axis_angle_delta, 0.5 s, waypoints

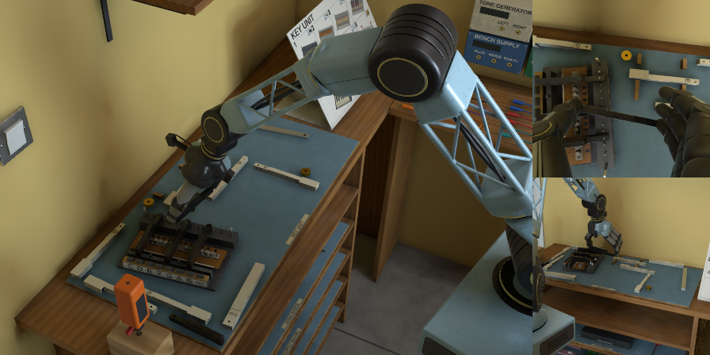R 788 234 105, 40 9 -91, 27 -96 3, 119, tips 0 -75 176, 30 67 178, 0 67 178, -30 73 178. Camera -124 1021 1223, 49 -57 -67, -76 -65 0

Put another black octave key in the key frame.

position: 0.4 9.5 -0.6; rotation: 0.03 -0.34 0.94 17.1; gripper: 11.4; thumb: 0.0 0.4 0.0; index: 0.0 -0.1 0.0; middle: 0.0 -0.1 0.0; ring: 0.0 -0.5 0.0
